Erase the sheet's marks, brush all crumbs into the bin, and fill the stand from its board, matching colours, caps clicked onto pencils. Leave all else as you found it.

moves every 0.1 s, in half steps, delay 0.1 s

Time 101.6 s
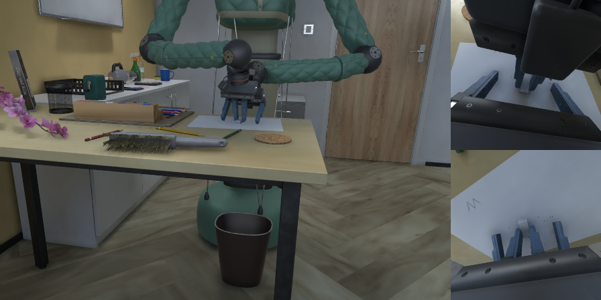C516 R516551529508597523407499536016e430494612 L514550528473567430407500536109e646498610

R513502497
R475502510
R453500517
R455500518
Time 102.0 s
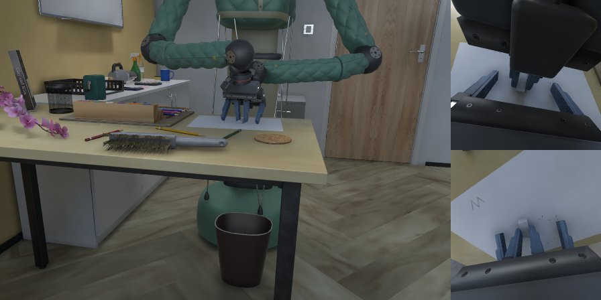C516 R514551530508597523407500536016e428494613 L514550528473567430407500536109e646498610

R486502507
R522502493e519496482
R543502486
R541500485
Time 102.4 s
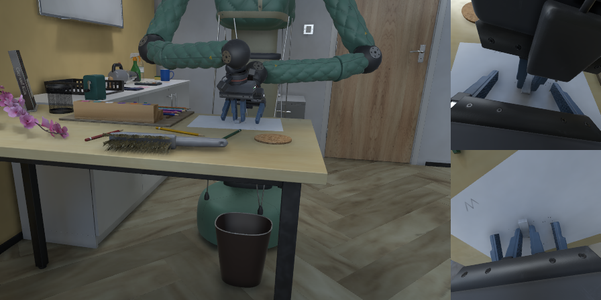C516 R516551529508597523407499536016e429494611 L514550528473567430407500536109e646498610

R515500497
R477502509
R452500519
R452502519
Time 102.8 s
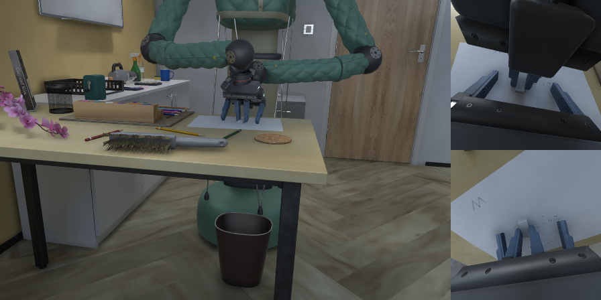C516 R515551530509597523407500536016e428494613 L514550528473567430407500536109e646499610

R484502508
R522502493
R545502484
R545500486
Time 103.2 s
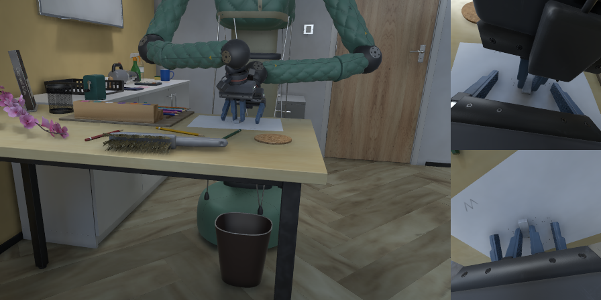C516 R516551529508597523407499536016e429494612 L514550528473567430407500536109e646498610

R515500497
R475500510
R453500517
R453502517e463496518
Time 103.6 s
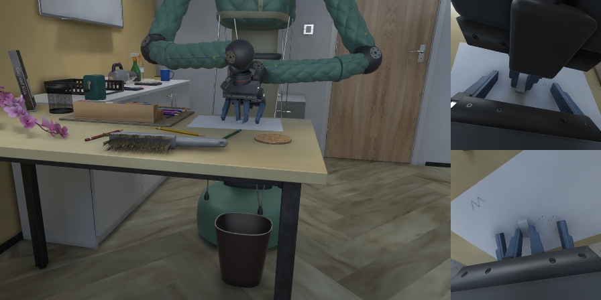C516 R514551530509597523407500536016e428494613 L514550528473567430407500536109e646499610

R486502507e490494500
R520502493
R545502486
R545500486
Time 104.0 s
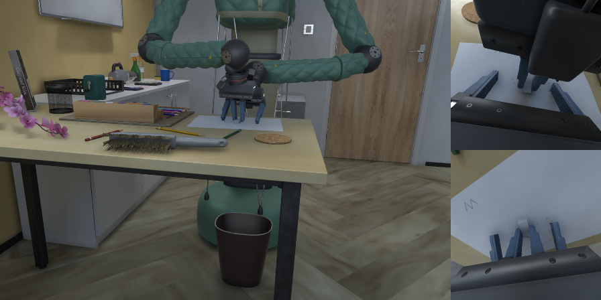C516 R515551530508597523407499536016e427494613 L514550528473567430407500536109e646498610

R515500497
R477500509
R453500517
R455502518
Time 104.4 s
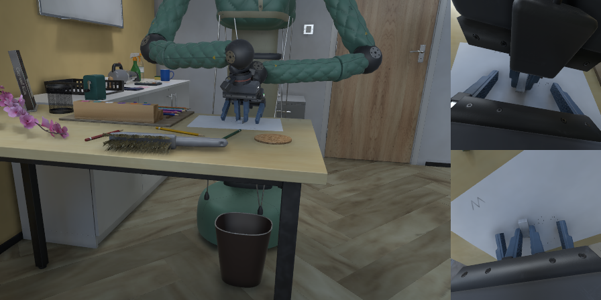C516 R516551530508597523407500536016e429494612 L514550528473567430407500536109e646498610

R486502507
R520500494
R525500492
R513500497
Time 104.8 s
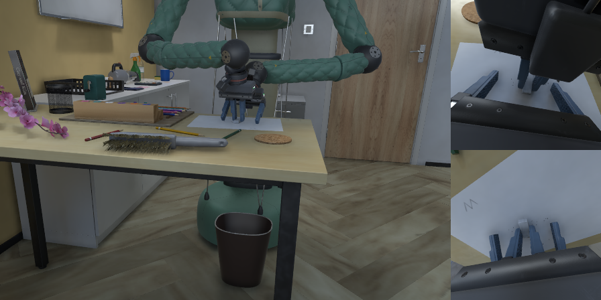C516 R515551530508597523407499536016e428494613 L514550528473567430407500536109e646498610

hold
hold
hold
hold
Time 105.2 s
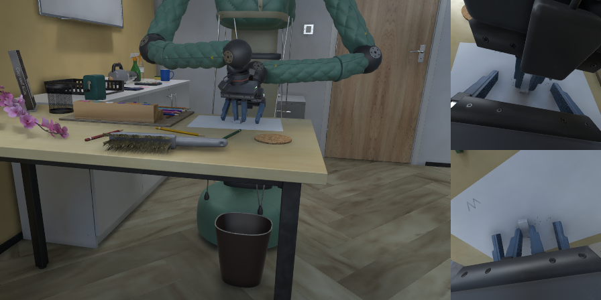C516 R515551530508597523407499536016e429494612 L514550528473567430407500536109e646498610

hold
hold
hold
hold
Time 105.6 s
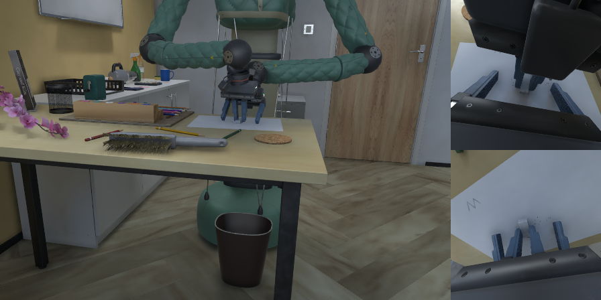C516 R515551530508597523407499536016e429494612 L514550528473567430407500536109e646498610

hold
hold
hold
R502492500 L502504500
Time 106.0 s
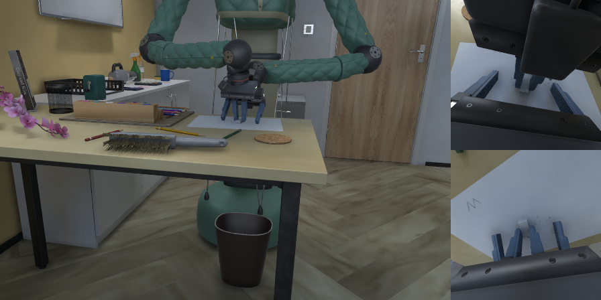C516 R515551530508597523407499536016e429494612 L514550528473567430407500536109e646498610

R502482499 L502484499504498499494e502492484
R507476487500496498500 L510476486502496499500
R514478475500492500500 L516474475502492499500
R524486461500488500500 L523484462500488498500
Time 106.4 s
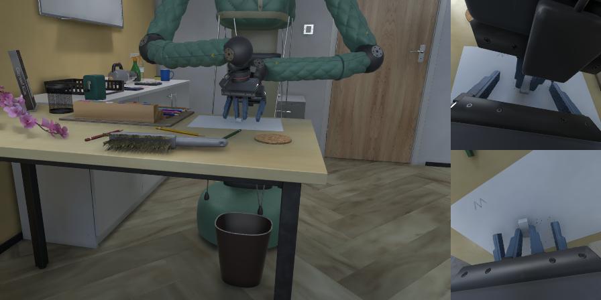C516 R517548527508597524406500533016e430493610 L516547525476568431406500533103e647497607

R530492452498486500500 L528492451500486500500
R532496446498484500500 L532498444500486500500
R530498445498486500500 L534500444500486500500e493494480
R526506453500488500500 L528506453500486500500e490496481
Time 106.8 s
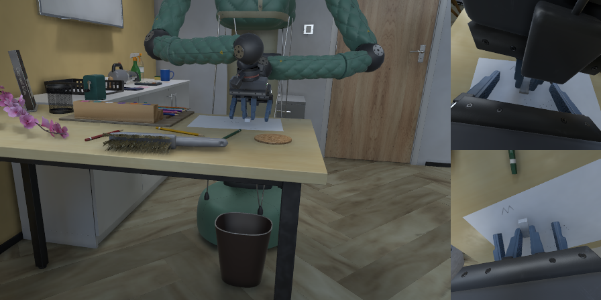C516 R523547516506597524403500523016e439488600 L523547514483568429403500523103e646496605

R521510466500490500500 L521510464500490500500
R511506480 L511508480498494500500
R503500495498498500500
hold
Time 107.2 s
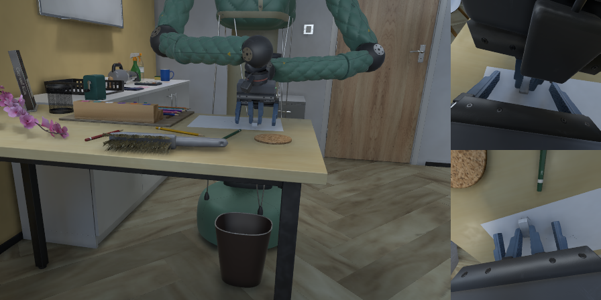C516 R526549510504597524402500519016e444486595 L526549508486568428402500519103e645496604

hold
hold
hold
R502498499 L502508499
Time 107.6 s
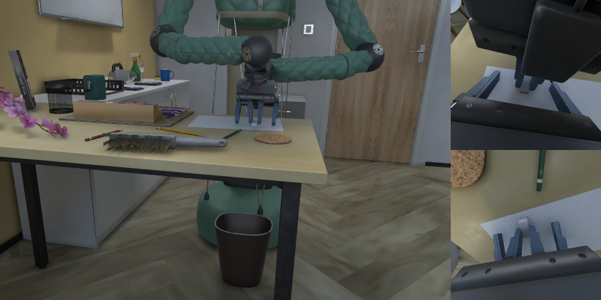C516 R526549511505597524402500519016e443486595 L526548509486568428402500519103e645496604

R505498497 L505514497500500500507
R504498499 L502514499
L500506502
L499510504
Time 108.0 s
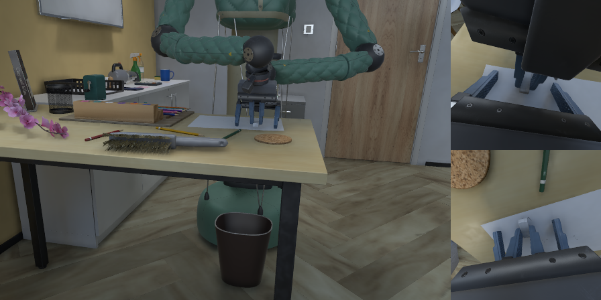C516 R527549510504597524402500519016e444486595 L526550508486568428402500519109e645496605

R500500502 L500512502
R500502502 L500518502
R498504501 L500524502
R498508500 L499526504
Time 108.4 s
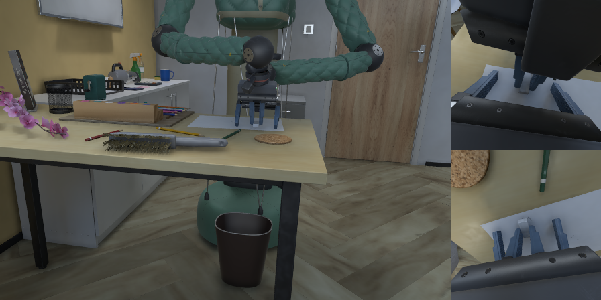C516 R527549510504597524402500519016e445486595 L526550508486567427402500519109e645497605

R502512499
R521508497e524494485
R534502494
R513502499
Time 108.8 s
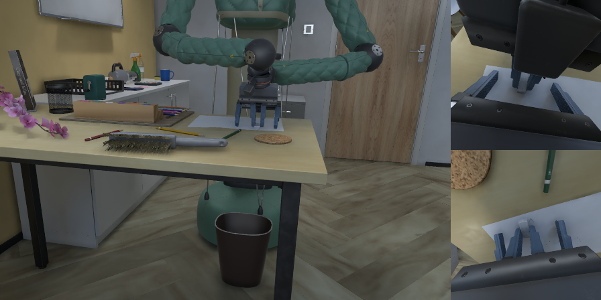C516 R529551510504597524402500519016e446486594 L526550508486566426402500519109e645497605

R474502506
R450502513
R450502513
R482502506
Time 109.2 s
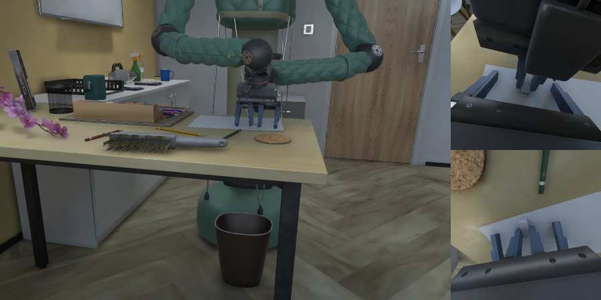C516 R524551511505597524402501519016e442486596 L526550508486566426402500519109e645497605

R521502497
R547502493
R543502492
R513502499
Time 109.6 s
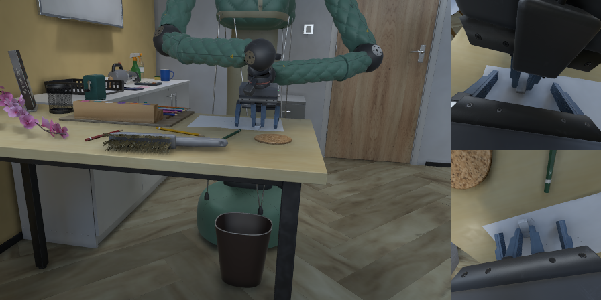C516 R530551509504597524402499519016e448486593 L526550508486566426402500519109e645497605

R473502508
R448502512e457502514
R448502512e460500511
R482502506e492498498
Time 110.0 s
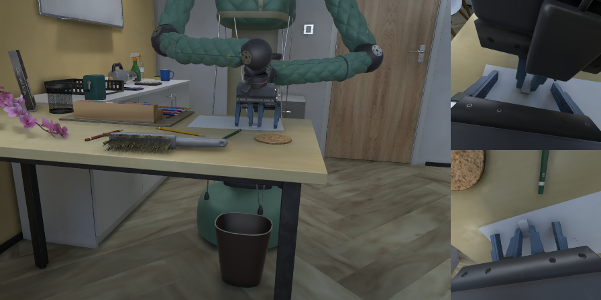C516 R525551510505597524402501519016e444486595 L526550508486566426402500519109e644497605

R523502499
R549502493
R547502493
R515502499
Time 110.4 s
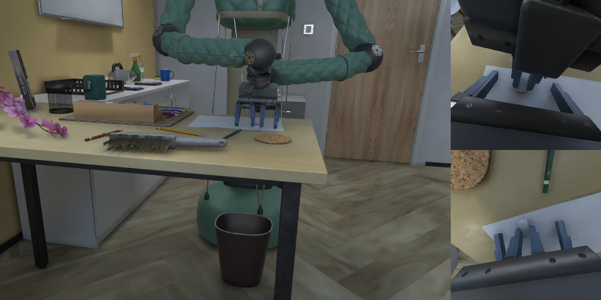C516 R529551510504597524402499519016e446486594 L526550508486566426402500519109e645497605

R473502508 L499526504506502499500
R448502512
R448502512
R482502506
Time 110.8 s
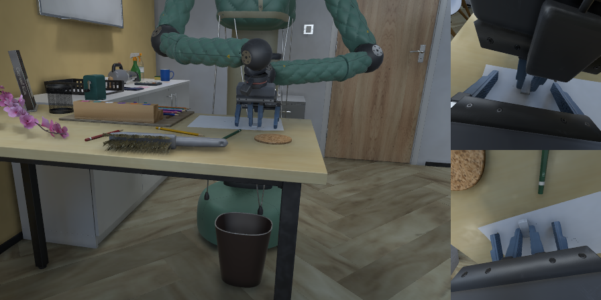C516 R525551510505597524402501519016e444486595 L526550508486566426402500519109e645497605

R523502497
R549502491
R547502493
R515502499e513494491
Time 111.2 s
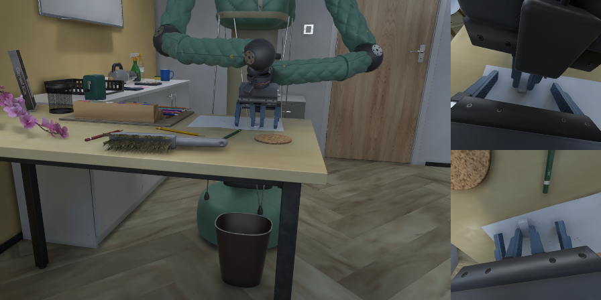C516 R530551509504597524402499519016e448486593 L526550508486566426402500519109e645497605

R473502508
R450502513
R448502512
R482502506
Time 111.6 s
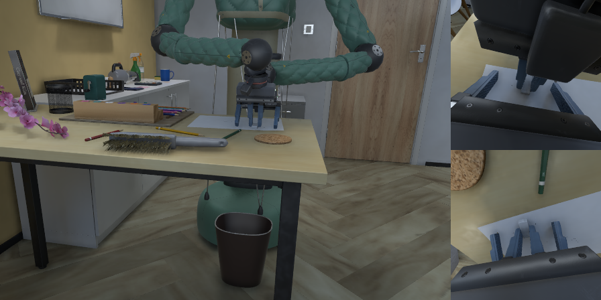C516 R524551511505597524402501519016e442486596 L526550508486566426402500519109e645497605

R519502498
R528502496
hold
hold
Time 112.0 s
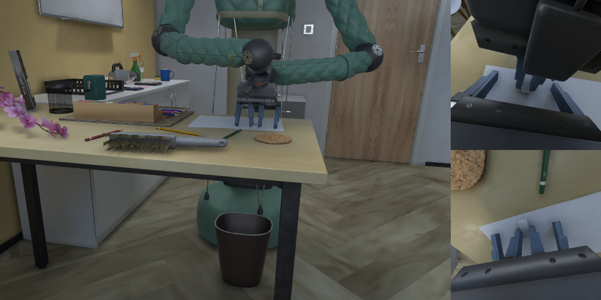C516 R526551510504597524402499519016e445486594 L526550508486566426402500519109e645497605

hold
hold
hold
hold
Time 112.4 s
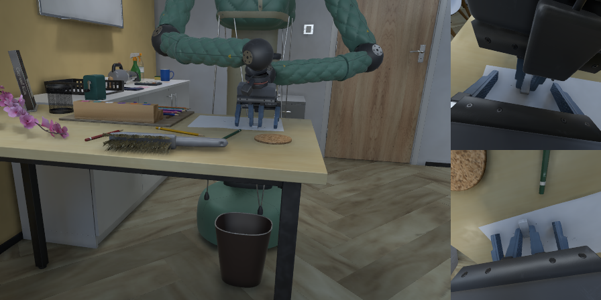C516 R526551510504597524402499519016e445486594 L526550508486566426402500519109e645497605

hold
hold
hold
R523502497
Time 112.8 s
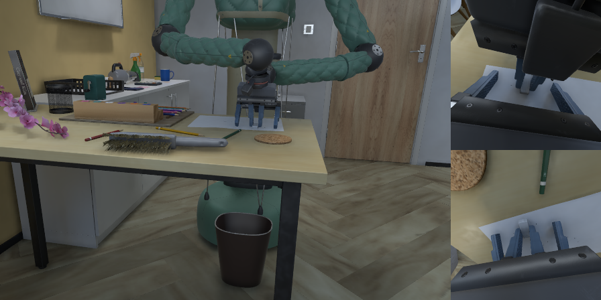C516 R526551510504597524402499519016e445486594 L526550508486566426402500519109e645497605

R538502495
R518502500
R475502508
R450502513
